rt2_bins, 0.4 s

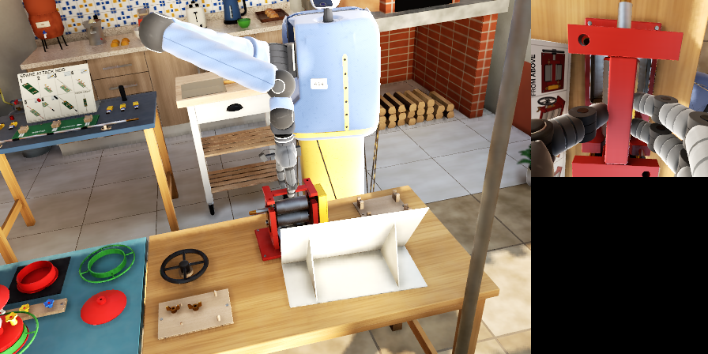R 625 -177 215, 0 0 -100, -97 -25 0, 20, tips 0 -21 175, 15 21 177, -15 21 178. Base. Camera 1887 -82 1039, -85 -11 -52, -7 99 -11

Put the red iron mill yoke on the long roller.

0 128 127 120 128 128 128 247 128 128 128 128 128 128 128 128 128 128 128 128
